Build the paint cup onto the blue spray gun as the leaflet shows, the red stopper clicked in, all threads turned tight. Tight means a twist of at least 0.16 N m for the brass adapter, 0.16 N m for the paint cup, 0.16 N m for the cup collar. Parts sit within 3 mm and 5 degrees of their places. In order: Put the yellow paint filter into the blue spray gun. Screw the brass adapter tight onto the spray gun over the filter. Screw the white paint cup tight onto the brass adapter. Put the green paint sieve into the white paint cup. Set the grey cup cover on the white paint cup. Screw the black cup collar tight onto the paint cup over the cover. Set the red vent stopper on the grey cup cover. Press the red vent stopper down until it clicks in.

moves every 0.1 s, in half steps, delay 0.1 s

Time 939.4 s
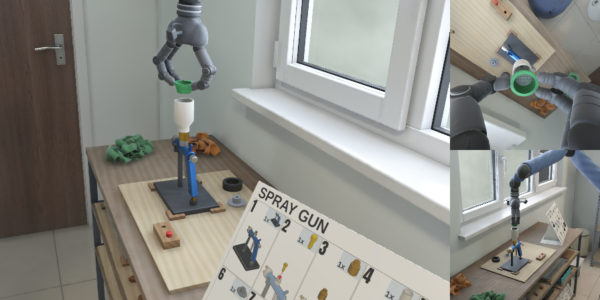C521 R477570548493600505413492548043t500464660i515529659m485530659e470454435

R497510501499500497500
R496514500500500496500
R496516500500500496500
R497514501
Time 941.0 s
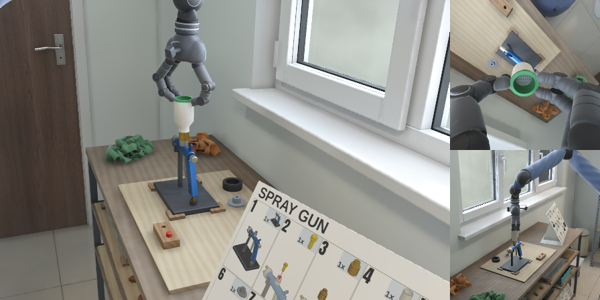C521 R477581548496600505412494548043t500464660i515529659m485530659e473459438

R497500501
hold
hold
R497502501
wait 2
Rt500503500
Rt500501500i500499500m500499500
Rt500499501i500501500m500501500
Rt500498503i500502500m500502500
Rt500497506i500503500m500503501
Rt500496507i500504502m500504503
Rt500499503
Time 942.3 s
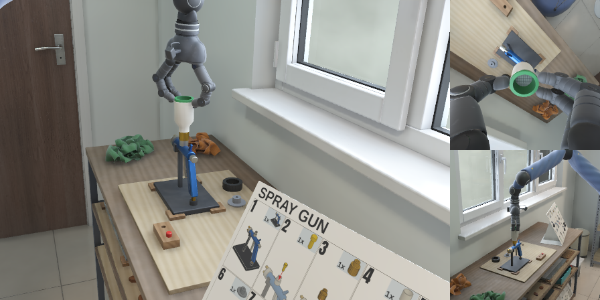C521 R477582548496600505412494548049t500460664i515532659m485532660e473459438

Rt500502498i500505506m500505505
Rt500502497i500504505m500504504
Ri500503504m500503503
hold
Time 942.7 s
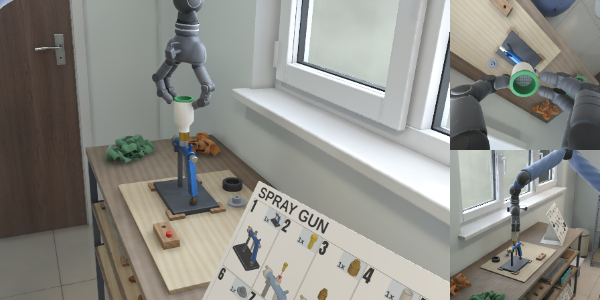C521 R477581548496600505412494548054t500461664i515538665m485538665e473459438

hold
Rt500499500
Rt500499501
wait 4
R496494498
hold
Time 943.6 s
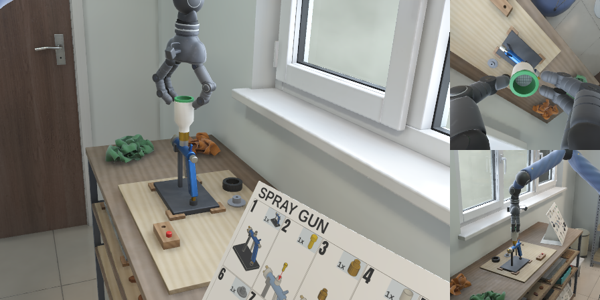C521 R477581548496600505412494548056t500460665i515538666m485539666e473459438

hold
hold
R497492501e495496507
R497484501
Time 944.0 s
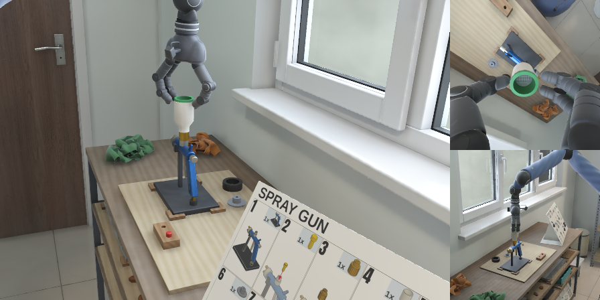C521 R477581548496600505412494548056t500460665i515538666m485539666e472458438

R496474500
R497468501t500502497i500496494m500495494
R506468511498506499500t500512494i500488494m500488495
R513476521498512499500i500489496m500488496
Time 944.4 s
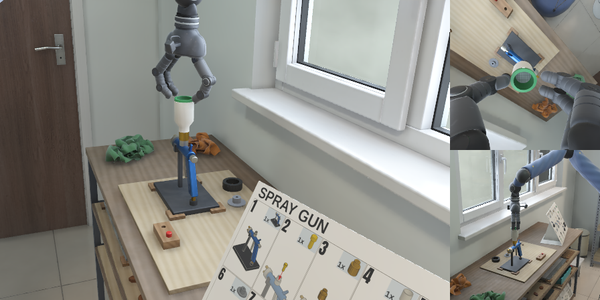C521 R477576548496600505413494548051t500462663i515535663m485535662e470456438

R522486529500516500500i500491499m500491499
R530496531500520500500
R536506529498522499500t500502500e503518534
R537518525499522497500t500503500
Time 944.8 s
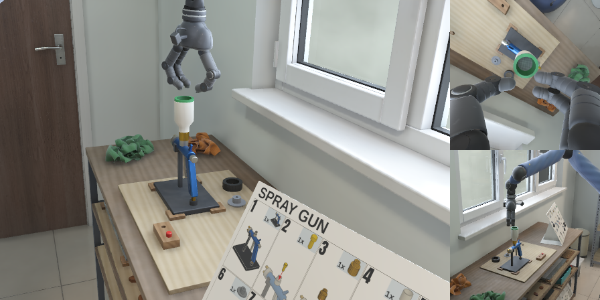C521 R484574555496600504421494561030t500472659i515524660m485524660e470458443

R538530519499520497500
R540544509499518497500
R541556500499516497500
R541566492499516497500e545568507
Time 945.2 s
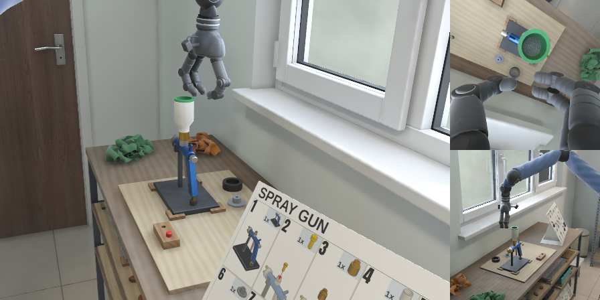C521 R493582558498600504430496571027t500474659i515524660m485524660e474465448

R538574484499514497500e548572499
R538580477499512497500
R536584472499508497500
R531588470499506497500e547578488
